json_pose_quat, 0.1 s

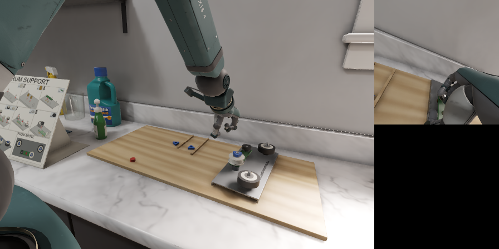R 637 24 116, 13 18 -97, 97 -25 8, 19, tips 17 23 106, 17 71 108, 6 43 74. Base. Camera 83 -232 362, 76 55 -34, 59 -80 3
{"arm": {"position": [0.637, 0.024, 0.116], "rotation": [0.033, -0.782, -0.613, -0.108], "gripper": 0.019, "thumb": [0.017, 0.023, 0.106], "index": [0.017, 0.071, 0.108], "middle": [0.006, 0.043, 0.074]}, "base": [0.000, 0.000, 0.000]}

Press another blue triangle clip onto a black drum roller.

{"arm": {"position": [0.642, 0.047, 0.115], "rotation": [0.007, -0.738, -0.670, -0.077]}}
